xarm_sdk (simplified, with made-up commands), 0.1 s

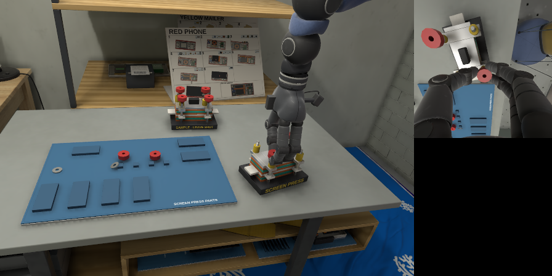R 544 -236 115, 0 0 -100, -89 47 0, 16, tips 0 -21 175, 15 14 175, -15 23 178. Base. Camera 170 296 522, 66 -54 -52, -60 -80 7
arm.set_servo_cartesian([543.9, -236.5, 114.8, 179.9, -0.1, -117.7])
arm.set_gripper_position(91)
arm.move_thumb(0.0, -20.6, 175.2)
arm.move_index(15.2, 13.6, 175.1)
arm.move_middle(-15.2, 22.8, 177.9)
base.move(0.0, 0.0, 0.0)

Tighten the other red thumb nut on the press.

arm.set_servo_cartesian([544.8, -234.5, 112.1, 180.3, 0.1, -120.6])
arm.set_gripper_position(7)
arm.move_thumb(0.0, 5.0, 163.2)
arm.move_index(15.2, 4.8, 171.8)
arm.move_middle(-15.2, -4.2, 166.9)
